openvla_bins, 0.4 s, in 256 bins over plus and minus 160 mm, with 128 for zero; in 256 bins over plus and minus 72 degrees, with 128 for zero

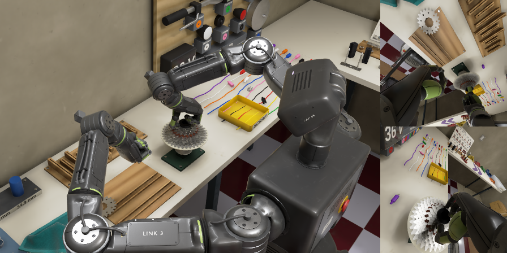R -15 -4 1474, -6 77 63, 84 -30 44, 28, tips 16 17 107, 16 77 107, 6 43 74, -10 40 66, -21 39 59. L -121 32 1282, 63 -29 72, 9 -89 -44, 0, tips 33 -78 94, 29 -110 121, 5 -40 64, -10 -38 59, -22 -38 55. Base. Camera 1067, 5 -77 -63

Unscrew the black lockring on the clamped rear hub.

128 128 128 128 128 128 54 129 132 127 129 122 127 128 128 128 128 128 128 128 128 128 128 128 128 128 128 128 0 128 128 128 128 128 128 128 128 128 128 128 128 128 128 128 128 128 128
